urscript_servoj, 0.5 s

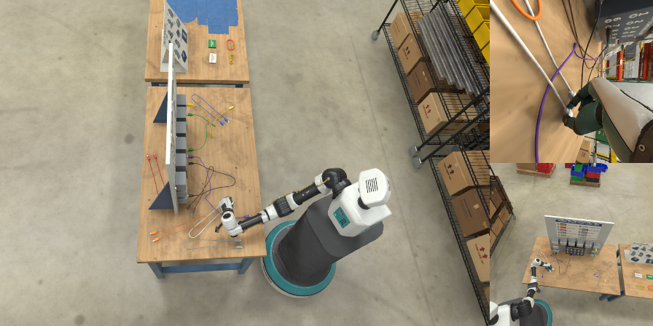R joints 36 5 45 -44 -100 58, 445 -408 15, -62 -16 -77, 25 -97 0, 3, tips 15 33 124, 16 57 125, 7 44 71, -10 40 63, -21 39 57. Torso joints 359. Base. Camera 900 166 1968, -30 -36 -88, -88 45 12
servoj([0.6341, 0.0940, 0.7785, -0.7635, -1.7474, 1.0136])
rq_move(247)
set_thumb([0.015, 0.033, 0.124])
set_index([0.016, 0.057, 0.125])
set_middle([0.007, 0.044, 0.071])
set_ring([-0.010, 0.040, 0.063])
set_little([-0.021, 0.039, 0.057])
set_torso([0.359])
set_base([0.000, 0.000, 0.0000])

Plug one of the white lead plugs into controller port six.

rq_move(255)
set_thumb([0.016, 0.047, 0.119])
set_index([0.018, 0.043, 0.121])
set_middle([0.007, 0.044, 0.066])
set_ring([-0.010, 0.040, 0.058])
set_little([-0.021, 0.040, 0.053])
set_base([0.000, 0.000, -0.0002])
